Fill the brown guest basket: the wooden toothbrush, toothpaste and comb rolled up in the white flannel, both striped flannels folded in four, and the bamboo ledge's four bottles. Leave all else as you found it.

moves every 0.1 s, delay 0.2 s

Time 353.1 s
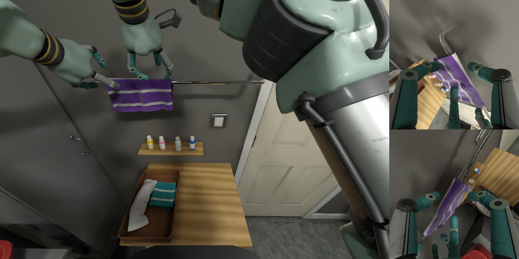C535 R470521358502582557500557418061t500461647i534519647m467519646e529497295 L428525355501553585500415553062t500539647i534480647m466481647e373519270 E500535

hold
R503499498
R504499498 L503499498
R505499498
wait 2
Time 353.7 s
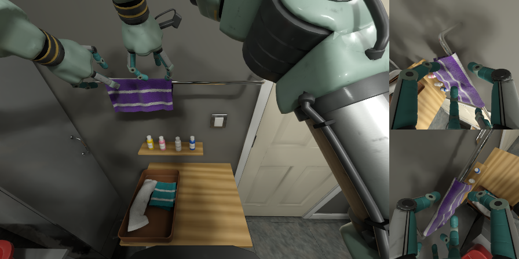C535 R470521358501582557500557418061t500461647i534519647m467519646e529497295 L428526355501553585500415553062t500539647i534480647m466481647e373519270 E500535

hold
hold
R502501500t500503500i498499500m502499500 L502500501t500497500i497502500m503501500
R503504502t500505499i494497499m505497499 L503502504t500493498i492505498m508504498
R504509506t500502500i498499500m502499500 L505505509t500498500i498501500m502501500
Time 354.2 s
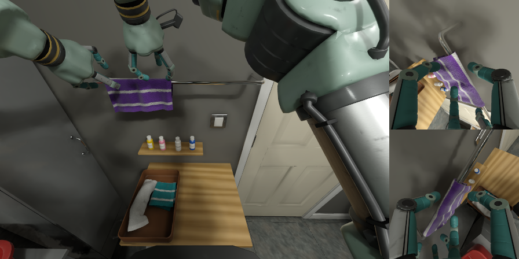C535 R470521358501582557499557418061t500461647i534519647m467519646e530497296 L428526355501553585500415553062t500539647i534480647m466481647e373519270 E500535

R504513509 L506507513
R504516511 L505509516
R503516511 L503509517
R502515510 L502509516
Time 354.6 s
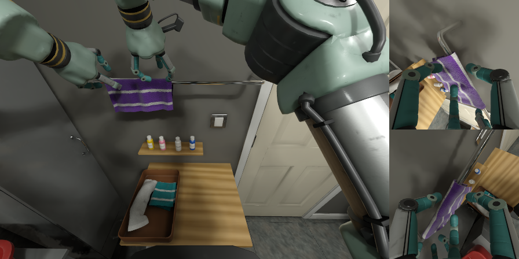C535 R471523360501582557499557418055t500464647i531518647m469518646e531499297 L429527357501553585500415553054t500535647i530483646m470482646e374519272 E500535

R502514509 L501508514
R502511507 L501507511
R502509505 L502505509
hold
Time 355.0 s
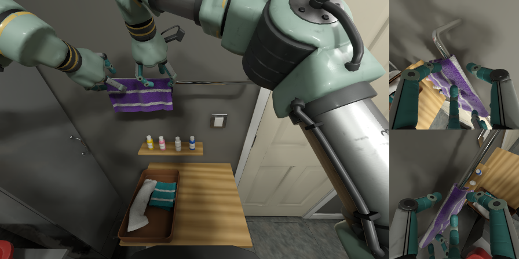C535 R471529363501582557499557418056t500464647i531518647m469518646e531502300 L429530363501554584500416554056t500536647i531482647m469482647e375521274 E500535

hold
R502500499
hold
hold
